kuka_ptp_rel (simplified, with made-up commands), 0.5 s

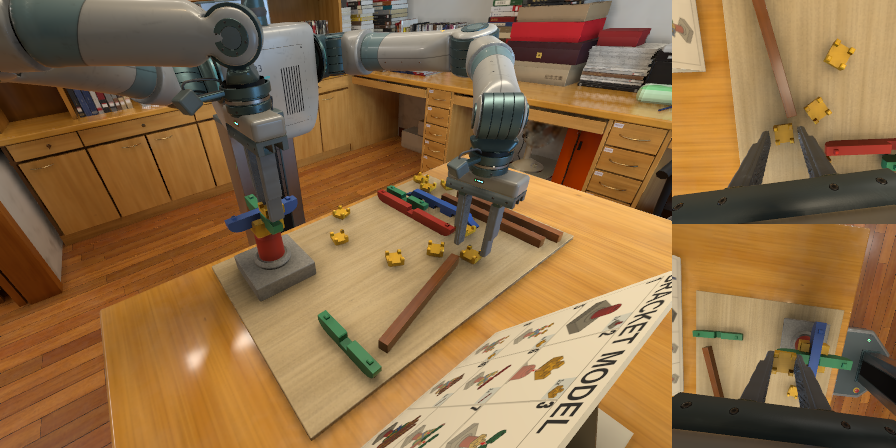R joints 117 46 -109 114 -73 84 -25, 543 -244 940, 0 0 -100, -100 3 0, 34. L joints 94 18 -103 71 97 -80 -32, 723 99 796, 0 0 -100, -99 -10 0, 46. Torso joints 577. Base. Camera 1012 -413 1223, -70 45 -56, 58 81 -7

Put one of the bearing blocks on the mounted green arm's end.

R: PTP_REL {A1 -0.08, A2 -0.23, A3 0.07, A4 -0.01, A5 0.01, A6 -0.05, A7 0.22}
R: GRIP(27.6)
